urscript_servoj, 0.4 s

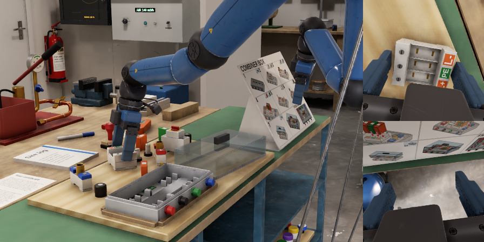R joints 49 -9 130 0 -104 -56, 304 -469 165, 20 -22 -95, 11 -96 25, 94. L joints -21 43 36 -13 -76 77, 654 45 60, 14 18 -97, 80 -60 0, 94. Torso joints 745. Base. Camera -200 1155 498, 49 -83 -25, -86 -51 -1
servoj([0.8484, -0.1531, 2.2736, 0.0016, -1.8178, -0.9797]) # right
rq_move(0) # right
servoj([-0.3694, 0.7585, 0.6337, -0.2249, -1.3335, 1.3395]) # left
rq_move(0) # left
set_torso([0.745])
set_base([0.000, 0.000, 0.0000])

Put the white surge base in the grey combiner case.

servoj([-0.3684, 0.7683, 0.6027, -0.2258, -1.3106, 1.3432]) # left
set_base([0.000, 0.000, -0.0001])
